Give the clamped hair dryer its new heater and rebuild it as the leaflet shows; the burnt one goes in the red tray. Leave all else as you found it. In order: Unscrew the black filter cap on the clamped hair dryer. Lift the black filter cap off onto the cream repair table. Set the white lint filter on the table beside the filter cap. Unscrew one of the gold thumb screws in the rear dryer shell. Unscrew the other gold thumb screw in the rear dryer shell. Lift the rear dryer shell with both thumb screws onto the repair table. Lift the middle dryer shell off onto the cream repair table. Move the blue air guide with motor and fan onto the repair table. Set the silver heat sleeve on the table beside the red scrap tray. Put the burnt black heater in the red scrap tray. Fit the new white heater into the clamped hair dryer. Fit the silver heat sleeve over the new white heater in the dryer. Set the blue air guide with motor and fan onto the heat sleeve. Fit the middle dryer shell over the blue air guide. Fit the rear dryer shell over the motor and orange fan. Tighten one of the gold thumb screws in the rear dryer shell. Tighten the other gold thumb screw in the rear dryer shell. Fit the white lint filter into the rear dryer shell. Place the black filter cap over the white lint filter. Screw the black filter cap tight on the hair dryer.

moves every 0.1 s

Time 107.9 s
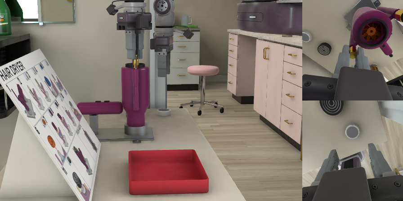C511 R512555635500600500520500598062e525429632 L489535583500600499427500431016e534432558

L501499499500495500500
hold
L501499499
L501499499500501501514
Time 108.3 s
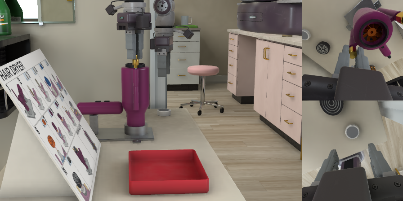C511 R512555635500600500520500598062e525429632 L489535583500600499429500430019e534432558

L501500499
L501501499500500500500
hold
hold
hold
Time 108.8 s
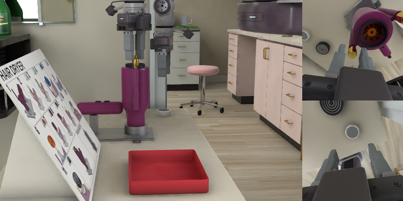C511 R512555635500600500520500598062e525429632 L488536583500600499428499430030e534432558

hold
hold
R501499499500500500532 L501490499
R501497499500499500500 L502480498
R500490496500493500500 L503473492
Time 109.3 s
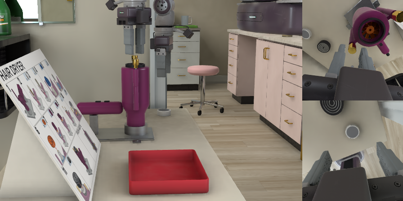C511 R511554635500600500518500598094e526429632 L489530582500600499428499430030e536429557

R498482491500486500500 L505472484
R494476479500483500500 L507474470
R490472467500483500500 L509478457
R487472459500483500500 L511483450
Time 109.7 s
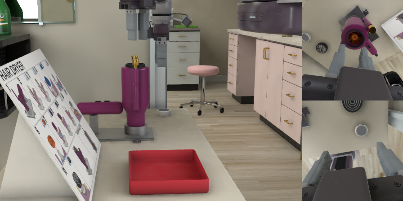C511 R508544625500600500492500600094e529421625 L492520568499600500428499430030e541419549

R486476455500483500500 L512488448
R484479454500483500500 L512491448
R483481453499483500500 L512493448
R484482452499483500500 L512495448
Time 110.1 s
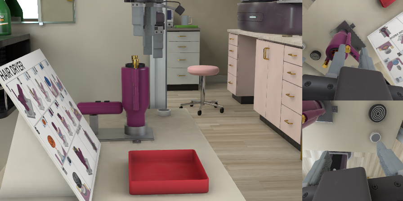C511 R501535604500600501467499594094e533416611 L497516545500600500428500430030e546411537

R484483451499483500500 L512496447
R483485451499483501500 L512497447
R483487451499483501500 L512498448
R485489453499483500500 L512499451
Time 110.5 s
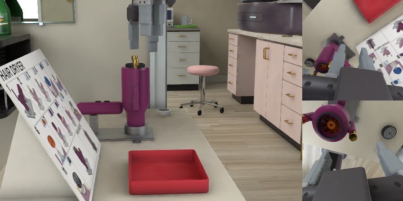C511 R494529586499600501446499584094e534416600 L501515525500600500428500430030e550408526

R485491457499483500500 L511499455
R489496468499483500500 L508499466
R493500480499484500500 L505499477
R497501491499490500500 L503499489
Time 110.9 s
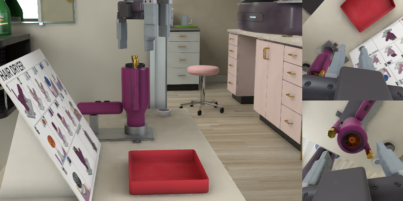C511 R489527571500600500425500567094e533420593 L505515509500600500428500430030e552407519

hold
hold
hold
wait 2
R501499501
